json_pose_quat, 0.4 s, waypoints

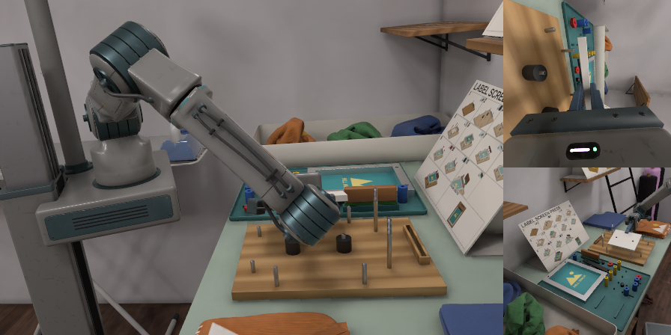R 411 -324 924, 33 89 -31, 11 29 95, 11. Base. Camera 148 -1045 1256, 20 93 -32, 96 -25 -10
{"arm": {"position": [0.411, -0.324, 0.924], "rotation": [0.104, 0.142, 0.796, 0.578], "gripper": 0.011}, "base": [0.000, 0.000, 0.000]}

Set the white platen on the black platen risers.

{"arm": {"position": [0.403, -0.390, 0.903], "rotation": [0.108, 0.138, 0.783, 0.597], "gripper": 0.000}}
